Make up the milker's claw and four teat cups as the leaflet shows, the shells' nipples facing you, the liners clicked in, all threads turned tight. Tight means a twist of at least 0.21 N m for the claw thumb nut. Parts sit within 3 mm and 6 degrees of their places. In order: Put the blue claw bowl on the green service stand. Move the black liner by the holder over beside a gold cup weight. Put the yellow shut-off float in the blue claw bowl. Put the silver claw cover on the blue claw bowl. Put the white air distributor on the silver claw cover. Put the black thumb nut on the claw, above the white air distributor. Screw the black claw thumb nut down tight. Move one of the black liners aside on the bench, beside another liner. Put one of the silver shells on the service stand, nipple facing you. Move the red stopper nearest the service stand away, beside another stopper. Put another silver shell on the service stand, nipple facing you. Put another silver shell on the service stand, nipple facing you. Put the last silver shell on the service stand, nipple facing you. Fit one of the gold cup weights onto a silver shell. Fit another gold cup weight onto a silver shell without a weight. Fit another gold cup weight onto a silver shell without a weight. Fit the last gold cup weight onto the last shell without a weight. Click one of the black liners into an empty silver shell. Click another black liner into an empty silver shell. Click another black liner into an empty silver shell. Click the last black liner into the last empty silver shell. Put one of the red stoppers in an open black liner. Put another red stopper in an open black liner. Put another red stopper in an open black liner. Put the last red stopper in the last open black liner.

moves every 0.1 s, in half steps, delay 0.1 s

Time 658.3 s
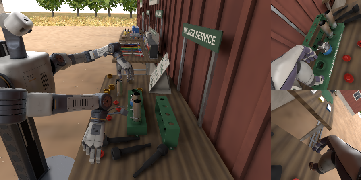C525 R462633377489599501496500400036t515521625i524572626m506572625r490540566l478539559e411557349 L481606527501600500424501565057t515489624i521417626m504417625r488416622l472415609e401581592

L464514605499496502500
L464522607
L467530595500496500500
L477536569
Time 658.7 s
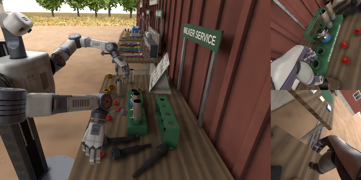C525 R462633377489599501496500400036t515521625i524572626m506572625r490540566l478539559e411557349 L473609546500600500423500564057t515489624i521417626m504417625r488416622l472415609e381554594

L488536534
L498528510
L500516500
hold
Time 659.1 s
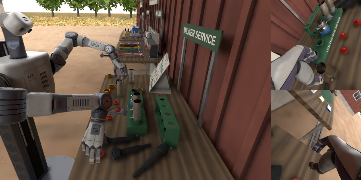C525 R462633377489599501496500400036t515521625i524572626m506572625r490540566l478539559e411557349 L470616555500600500423500564057t515489624i521417626m504417625r488416622l472415609e376552593

hold
hold
L499510497
L500524496
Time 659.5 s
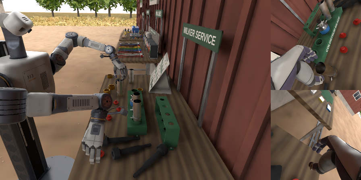C525 R462633377489599501496500400036t515521625i524572626m506572625r490540566l478539559e411557349 L470616555500600500423500564057t515489624i521417626m504417625r488416622l472415609e376552593

L499538497
L500544500
L500538500500502500500
L500528500
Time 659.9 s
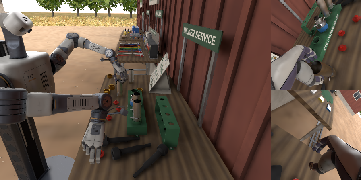C525 R462633377489599501496500400036t515521625i524572626m506572625r490540566l478539559e411557349 L470624555500600500423500564057t515489624i521417626m504417625r488416622l472415609e377553594

L500514500
hold
hold
Lt500494500i500506500m500506500r500506500l501506500
Lt500488500i500512500m500512500r500512500l501512500
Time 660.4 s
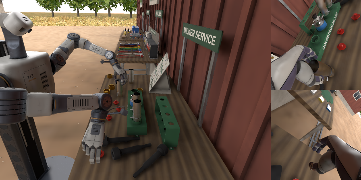C525 R462633377489599501496500400036t515521625i524572626m506572625r490540566l478539559e411557349 L470627555500600500423500564057t515489624i521417626m504417625r488416622l472415609e378555594

Lt500488500i500512500m500512500r500512500l500512500
Lt500489500i500513500m500512500r500512500l500511500
Lt501497499i500501499m500500499r500504500l500503500
Lt501485496i500505498m500502498
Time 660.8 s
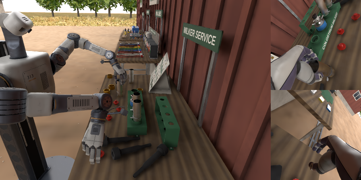C525 R462633377489599501496500400036t515521625i524572626m506572625r490540566l478539559e411557349 L470627555500600500423500564038t515481625i521428626m504427626r488429622l472428609e378554594

Lt502474493i500510497m500504498
Lt502477494m500506498
Lt501482496m501509498r500502500l500502500
Lt501484496
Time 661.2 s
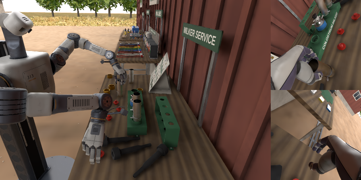C525 R462633377489599501496500400036t515521625i524572626m506572625r490540566l478539559e411557349 L470627555500600500423500564036t515477624i522427625m503425625r488431622l473429609e378555594

Lt501483496
hold
hold
L500486500
L501470498500498500500
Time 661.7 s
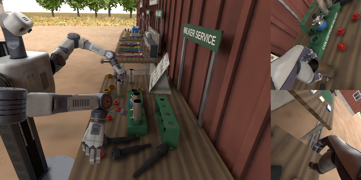C525 R462633377489599501496500400036t515521625i524572626m506572625r490540566l478539559e411557349 L470627555500600500423500564037t515478624i522428625m504426625r488433622l473431609e378555594

L504440495500496500500t502481496
L507420490500490500500t501482496i499511498m500508498
L523422475500470500500t502479495i499512497m500509498
L536438460500452500500t502476494i499514497e525460485
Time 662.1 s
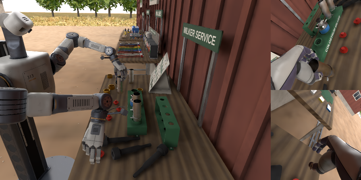C525 R462633377489599500496500400036t515521625i524572626m506572625r490540566l478539559e411557349 L471617554500600500421500562037t515479624i522428625m504426625r488433622l473431609e377552593

L549454448500442500500t502473492i499515496m501510497
L553464443498440499500
L553468443498438499500e570462473
L552472445498438499500e577444458
